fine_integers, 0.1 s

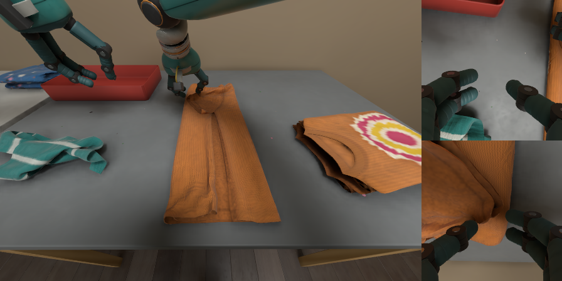R 614 64 845, 50 -5 -86, 0 100 -6, 30, tips 0 -24 146, 12 23 147, -12 23 147. L 497 237 935, 31 -12 -94, 2 -99 13, 31, tips 0 25 145, 12 -23 147, -12 -23 147. Base. Head 0 45. Camera 190 0 1046, 71 0 -71, 0 -100 0
61422,6384,84508,-243,26121,-741,3019,0,-2413,14578,1152,2314,14667,-1151,2319,14692,49663,23734,93466,29733,577,4706,3059,0,2456,14526,1152,-2318,14659,-1151,-2309,14680,0,0,0,-14,7862

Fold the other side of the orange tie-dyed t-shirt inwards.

61422,6285,86108,-249,26126,-732,2974,0,-2418,14595,1152,2308,14660,-1152,2305,14700,49663,23703,93476,29734,577,4707,3058,0,2473,14547,1152,-2330,14678,-1152,-2387,14687,-18,11,-2,-14,7856
